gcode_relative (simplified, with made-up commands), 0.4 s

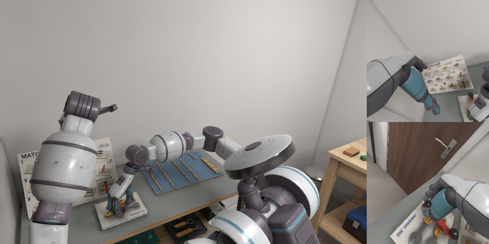R 623 266 73, 0 -1 -100, -8 100 -1, 19, tips 22 37 153, 34 76 155, 9 78 154. L 659 397 449, 24 -8 -97, -97 -4 -24, 119, tips 22 14 152, 30 -130 154, 6 -130 154. Base. Camera -163 690 884, 64 -65 -40, -70 -71 3

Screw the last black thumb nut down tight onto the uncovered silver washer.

T1 G91 G1 X-0.4 Y1.0 Z0.3 A0.6 B-0.1 C-30.8 S4.1
